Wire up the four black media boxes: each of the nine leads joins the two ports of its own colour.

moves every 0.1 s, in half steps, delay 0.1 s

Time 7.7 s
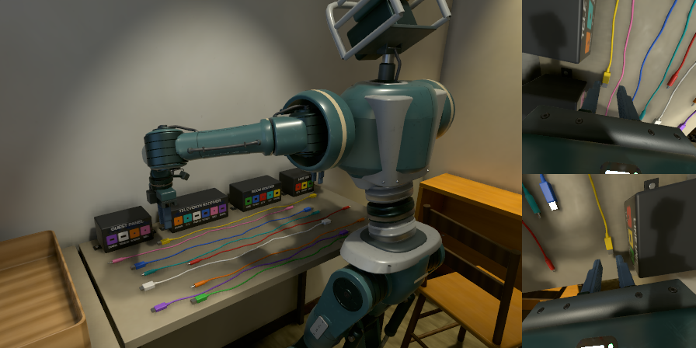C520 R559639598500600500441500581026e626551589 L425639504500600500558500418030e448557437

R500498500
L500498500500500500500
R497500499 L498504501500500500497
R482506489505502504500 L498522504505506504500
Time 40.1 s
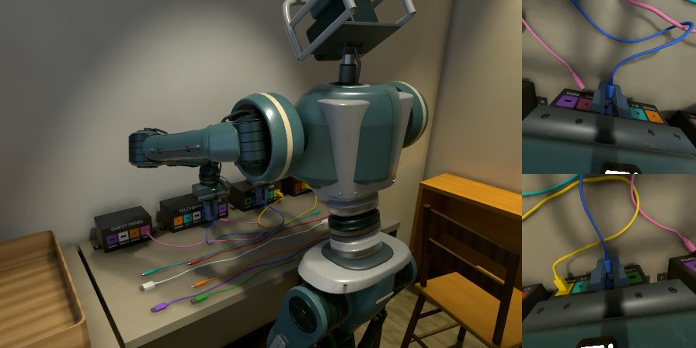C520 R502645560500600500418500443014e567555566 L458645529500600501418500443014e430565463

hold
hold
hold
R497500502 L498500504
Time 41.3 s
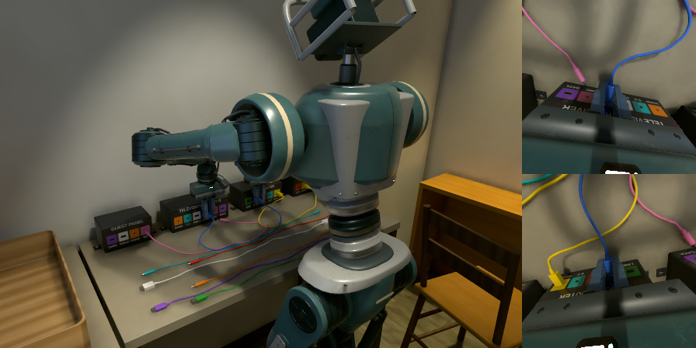C520 R499645563499600499418499442014e566556566 L456644533500600501418500443014e431565465

R480500530507500505500 L479502528507500505500
R481500527 L483502526
hold
hold
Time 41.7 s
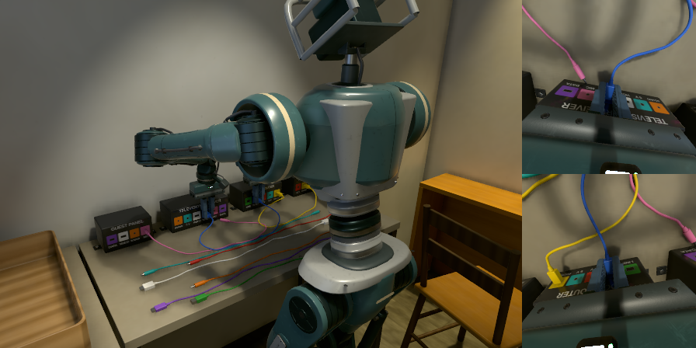C520 R499645563500600500418500442014e565557565 L455644534499600501418500443014e432565467

R491500512502500503500 L493500511504500500500
R500500500498500501510 L500500500501500497510
R501500497498500501509 L503500498499500498509
hold
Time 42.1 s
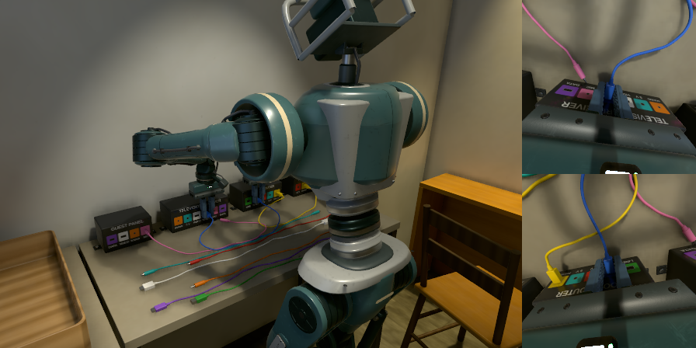C520 R499645564500600499418499442020e565556565 L455644534500600501418500443017e431565466

hold
R500496500 L499496498
R501482502 L497476499500496500500
R503466501500504500507 L497456495500490500507
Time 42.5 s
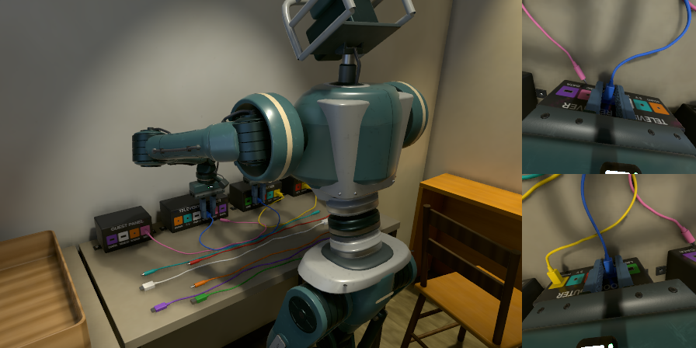C520 R499644563499600499418499442023e566556566 L455644533500600500418500443023e431565466

R511460498500518500500 L490458476500478500500
R523466496499530498500 L479472456500468500500
R536478498499536498500 L472486444500464500500
R545488497500538500500 L473494442500462500500
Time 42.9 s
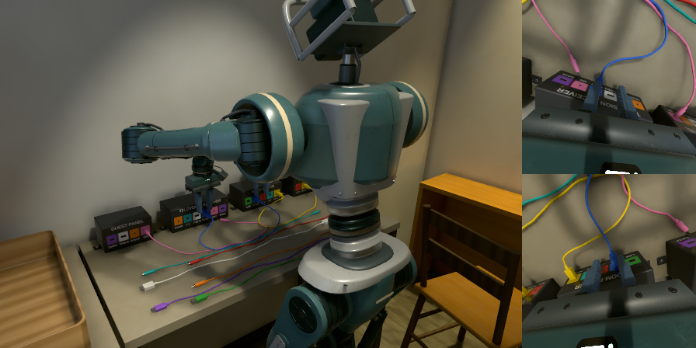C520 R502637563500600499410499455030e569552567 L452636527500600501430500429030e427561460

R551496496500538500500e541484511 L473500442500462500500
R550500494500538500500 L472500440500462500500
R548500495500536500500 L472500440500462500500
R549500497499538498500 L472500440499462498500e486486444
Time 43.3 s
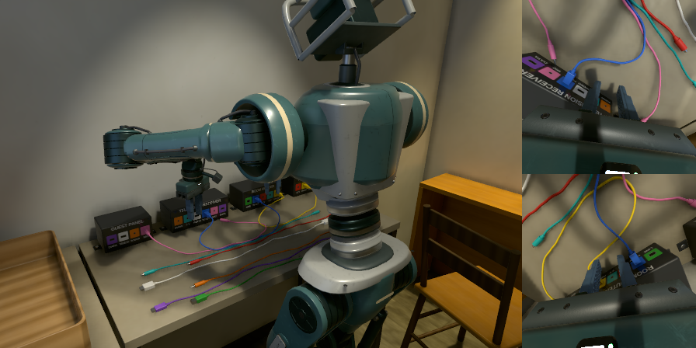C520 R513636562499600499401499483030e579548569 L446635514500600501453501412030e422560447

R549502497499538498500 L473500442497464499500e488488444
R551502496500538500500 L471500443500462500500
R548500495500536500500 L473502442500462500500
R548500495502536499500 L473500442500464500500
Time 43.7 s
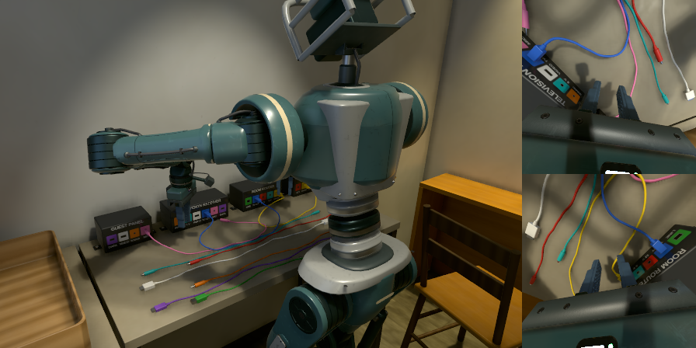C520 R524636561499600499401499511030e589547570 L440636501500600501480501402030e420558433

R548502495501538497500 L473500442498464501500
R548502495499538498500 L473500442498464501500
R549502497500538500500 L470500441500462500500
R549504497500536500500e547494493 L473502442500462500500
